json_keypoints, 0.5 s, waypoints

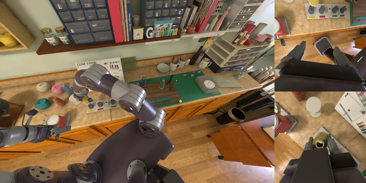R 566 71 181, 38 19 -91, 46 -89 1, 47. L 360 225 278, 13 -42 -90, -69 -69 22, 94. Base. Head -38 56. Camera -1 -41 827, 44 -35 -83, -62 -79 0
{"right": {"points": [520.7, 48.4, 289.6, 551.1, 100.6, 180.6, 581.6, 41.0, 181.1]}, "left": {"points": [344.9, 274.6, 386.1, 320.5, 185.6, 290.5, 399.6, 263.8, 265.6]}, "base": [0.0, 0.0, 0.000], "head": [-0.667, 0.978]}

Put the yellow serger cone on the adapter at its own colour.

{"right": {"points": [521.5, 52.4, 275.4, 554.1, 100.6, 166.7, 580.4, 49.8, 167.1]}, "left": {"points": [344.7, 273.1, 386.5, 320.4, 184.3, 290.7, 399.6, 262.5, 266.0]}, "base": [0.1, 0.0, 0.000]}
